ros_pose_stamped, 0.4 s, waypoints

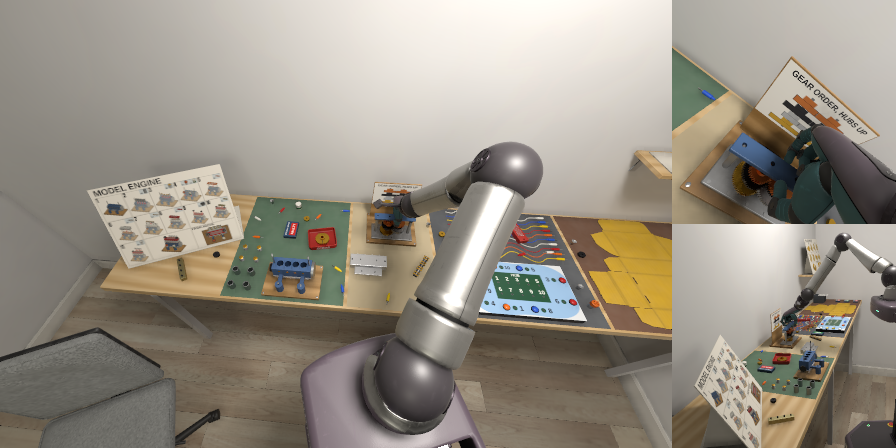R 592 -250 103, 2 -1 -100, 94 -33 2, 14, tips 18 26 107, 18 65 108, 6 45 63, -10 43 56, -22 42 51. Base. Camera 16 132 880, 61 -16 -78, -25 -97 0
pose: {position: {x: 0.5915, y: -0.2500, z: 0.1032}, orientation: {x: 0.816, y: 0.577, z: 0.006, w: 0.009}}
gripper: {position: 0.0136}
thumb: {thumb_x: 0.0176, thumb_y: 0.0265, thumb_z: 0.1071}
index: {index_x: 0.0176, index_y: 0.0649, index_z: 0.1084}
middle: {middle_x: 0.0064, middle_y: 0.0453, middle_z: 0.0628}
ring: {ring_x: -0.0098, ring_y: 0.0432, ring_z: 0.0556}
little: {little_x: -0.0220, little_y: 0.0416, little_z: 0.0508}
base: {forward: 0.0000, left: 0.0000, turn_left: 0.000}

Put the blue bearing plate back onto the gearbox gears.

pose: {position: {x: 0.5919, y: -0.2506, z: 0.0928}, orientation: {x: 0.815, y: 0.579, z: 0.006, w: 0.009}}
gripper: {position: 0.0000}
thumb: {thumb_x: 0.0179, thumb_y: 0.0330, thumb_z: 0.1042}
index: {index_x: 0.0190, index_y: 0.0569, index_z: 0.1047}
middle: {middle_x: 0.0064, middle_y: 0.0445, middle_z: 0.0624}
ring: {ring_x: -0.0099, ring_y: 0.0426, ring_z: 0.0558}
little: {little_x: -0.0217, little_y: 0.0417, little_z: 0.0508}
